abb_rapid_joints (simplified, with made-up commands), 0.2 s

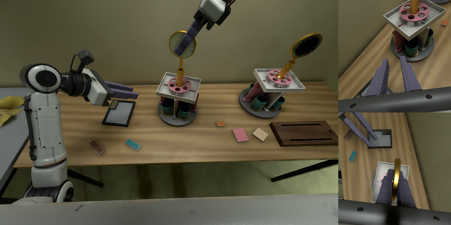R joints 106 31 -93 81 -66 70 -22, 561 -49 324, 16 47 -87, 95 -32 0, 9. L joints 21 11 0 117 46 -98 151, 512 128 181, 46 -57 -68, -78 -62 -1, 26. Torso joints 384. Base. Camera 143 -2 563, 58 -2 -81, -3 -100 0
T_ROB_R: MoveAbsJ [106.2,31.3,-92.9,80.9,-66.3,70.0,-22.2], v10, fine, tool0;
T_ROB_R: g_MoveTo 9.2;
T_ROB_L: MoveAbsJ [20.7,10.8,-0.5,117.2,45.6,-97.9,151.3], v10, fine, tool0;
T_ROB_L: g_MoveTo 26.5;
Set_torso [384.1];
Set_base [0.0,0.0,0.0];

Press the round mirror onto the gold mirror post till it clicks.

T_ROB_R: MoveAbsJ [106.0,31.7,-93.0,81.5,-66.5,69.7,-22.1], v20, fine, tool0;
T_ROB_R: g_MoveTo 0.0;
